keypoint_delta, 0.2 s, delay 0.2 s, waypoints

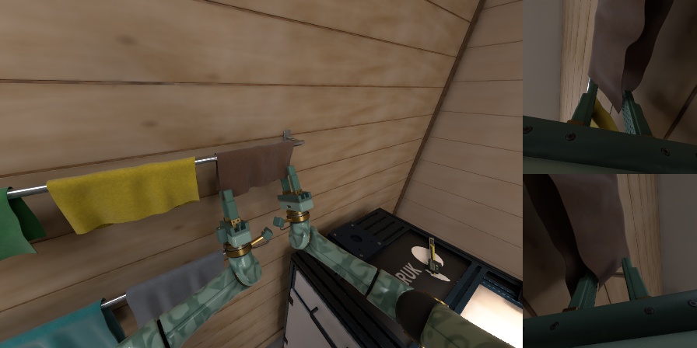R 78 223 485, -24 -88 41, 44 -47 -76, 34. L -92 246 386, -23 -88 41, -45 47 76, 34. Base. Head -11 26. Camera 1568, 0 44 90, 100 0 0

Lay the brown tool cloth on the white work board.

R498502504510490483490510517 L499501503508492486488512518 B500500500 E499500
